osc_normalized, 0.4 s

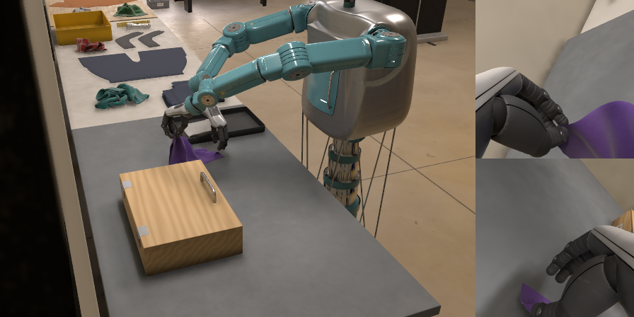R 504 -39 904, 0 1 -100, -12 99 1, 39, tips 15 20 124, 21 74 126, 4 74 126. L 665 -16 977, 13 -12 -98, -73 66 -17, 0, tips 15 -42 122, 21 -55 124, 4 -54 124. Base. Camera 1010 1498 1736, -31 -82 -48, -94 35 0

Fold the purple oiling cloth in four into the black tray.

[0.035, 0.017, -0.149, 0.000, 0.003, 0.025, 0.23, 0.000, 0.008, 0.000, 0.000, -0.014, 0.000, 0.000, -0.007, 0.000, 0.000, 0.000, 0.000, 0.000, 0.000, 0.000, 1.00, 0.000, 0.000, 0.000, 0.000, 0.000, 0.000, 0.000, 0.000, 0.000, 0.000, 0.000, 0.000]
